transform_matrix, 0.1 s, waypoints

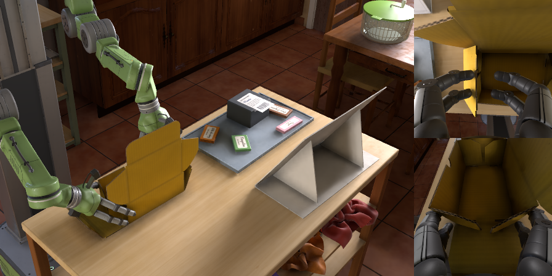R 561 -90 31, 3 76 -65, 100 -4 0, 126, tips 18 -77 145, 18 82 142, -18 71 147, -18 -69 147. L 575 104 122, 26 9 -96, -5 -99 -11, 31, tips 18 25 131, 18 -22 131, -18 -27 130, -18 22 130. Base. Camera 1498 -717 1068, -55 60 -59, 73 69 3
right matrix: 0.028 0.999 0.031 0.561 0.645 -0.042 0.763 -0.090 0.764 -0.002 -0.645 0.031; gripper: 0.126; thumb: 0.018 -0.077 0.145; index: 0.018 0.082 0.142; middle: -0.018 0.071 0.147; ring: -0.018 -0.069 0.147
left matrix: 0.963 -0.052 0.264 0.575 -0.079 -0.993 0.093 0.104 0.257 -0.110 -0.960 0.122; gripper: 0.031; thumb: 0.018 0.025 0.131; index: 0.018 -0.022 0.131; middle: -0.018 -0.027 0.130; ring: -0.018 0.022 0.130
base: 0.000 0.000 0.000

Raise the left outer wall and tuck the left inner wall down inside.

right matrix: 0.019 1.000 0.024 0.561 0.646 -0.031 0.762 -0.089 0.763 0.001 -0.647 0.030; thumb: 0.018 -0.075 0.146; index: 0.018 0.078 0.144; middle: -0.018 0.070 0.147; ring: -0.018 -0.068 0.148
left matrix: 0.964 -0.049 0.262 0.576 -0.074 -0.993 0.088 0.104 0.256 -0.104 -0.961 0.122; gripper: 0.030; thumb: 0.018 0.023 0.131; index: 0.018 -0.023 0.130; middle: -0.018 -0.029 0.130; ring: -0.018 0.024 0.130
base: 0.000 0.000 -0.001
